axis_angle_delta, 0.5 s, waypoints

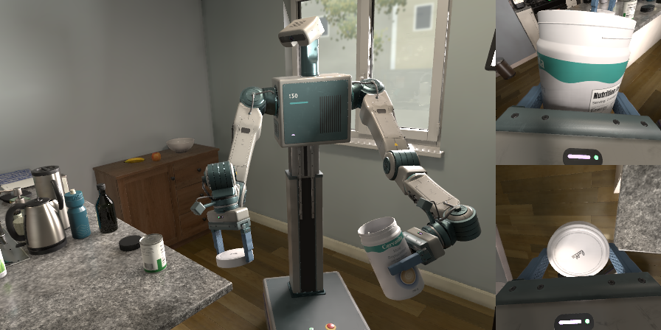R 717 -363 130, 25 9 -96, -68 -69 -24, 95. L 807 -2 124, 7 -92 -37, -97 2 -24, 93. Camera 1565 -358 617, -96 5 -28, 7 100 -6

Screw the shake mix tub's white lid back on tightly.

right position: 2.6 14.4 5.6; rotation: 0.07 -0.32 0.95 22.1; gripper: 8.5
left position: 0.0 0.1 0.0; rotation: -0.56 -0.82 0.13 0.1; gripper: 8.4
